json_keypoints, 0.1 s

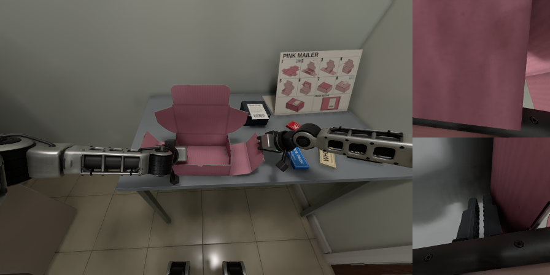R 476 -191 37, 38 48 -79, -18 88 45, 8. L 478 122 42, 75 1 -67, -1 100 0, 3. Base. Head 0 49. Camera 117 -1 515, 66 0 -75, 0 -100 0
{"right": {"points": [431.1, -249.1, 132.2, 478.9, -203.5, 31.0, 473.9, -179.3, 43.4]}, "left": {"points": [388.8, 121.3, 122.2, 478.1, 133.4, 42.2, 478.3, 110.8, 42.1]}, "base": [0.0, 0.0, 0.000], "head": [0.001, 0.849]}

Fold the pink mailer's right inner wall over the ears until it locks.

{"right": {"points": [435.5, -233.4, 144.7, 482.3, -178.7, 46.7, 473.0, -146.7, 68.1]}, "left": {"points": [385.5, 122.1, 109.5, 477.0, 132.2, 31.9, 477.0, 111.9, 31.9]}, "base": [0.2, 0.1, 0.001]}
